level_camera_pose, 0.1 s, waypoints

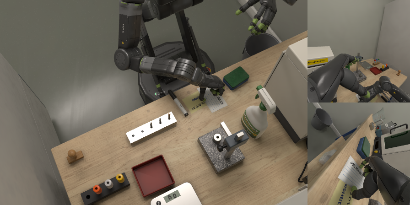R 198 1275 609, 17 90 -40, 92 1 40, 42, tips 15 8 117, 15 86 118, 6 43 74, -10 40 66, -21 39 60. L 276 930 730, -66 62 -42, -22 38 90, 96, tips 15 12 123, 21 -106 124, 4 -106 125, -13 -107 122, -28 -104 102. Camera 1284, -4 91 42, 100 4 0
R549819402517590460592501540042t500500500i500500500m500500500r500500500l500500500 L569733432434562458478538590096t500500500i500500500m500500500r500500500l500500500

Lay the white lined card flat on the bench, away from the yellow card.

R549819402516590459592502540041t500501500m501500499
